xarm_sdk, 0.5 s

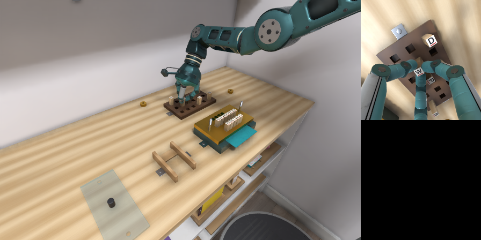R 611 91 855, 22 2 -97, 55 -83 11, 11, tips 0 -16 152, 9 5 151, -12 7 152. Base. Camera 95 487 1261, 62 -47 -63, -58 -81 2
arm.set_servo_cartesian([611.0, 91.2, 855.2, 173.4, -11.1, 35.0])
arm.set_gripper_position(61)
arm.move_thumb(0.0, -16.1, 151.9)
arm.move_index(9.2, 5.3, 150.9)
arm.move_middle(-12.3, 7.1, 151.7)
base.move(0.0, 0.0, 0.0)

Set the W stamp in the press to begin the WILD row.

arm.set_servo_cartesian([586.4, 89.1, 924.1, 173.4, -11.3, 21.7])
arm.set_gripper_position(0)
arm.move_thumb(0.0, -9.4, 149.0)
arm.move_index(6.1, 3.2, 149.7)
arm.move_middle(-5.3, 1.1, 147.7)
